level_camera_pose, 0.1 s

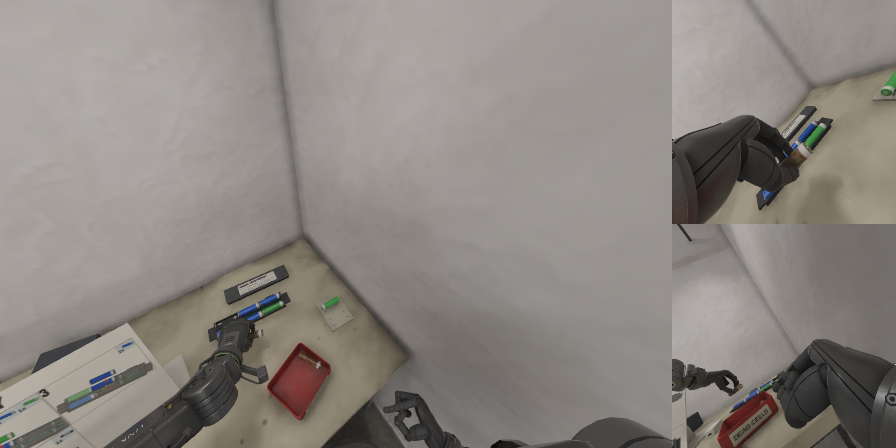R 111 619 96, -98 8 16, 12 -34 93, 0, tips 17 37 68, 15 37 103, 5 36 63, -8 34 56, -19 33 50. L -227 613 245, -2 95 32, 20 32 -93, 13, tips 14 -27 104, 19 -53 105, 5 -52 105, -9 -35 47, -18 -35 43. Base. Camera 704, 0 66 75, 100 0 0
R528655274402508516512466593000t500500500i500500500m500500500r500500500l500500500 L443653311498595532520532407013t500500500i500500500m500500500r500500500l500500500 B500500500

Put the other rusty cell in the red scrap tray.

Rt500501500i500501500l500499501 L457653302504594533505533406000t500488496i499508498m500506498r500501501
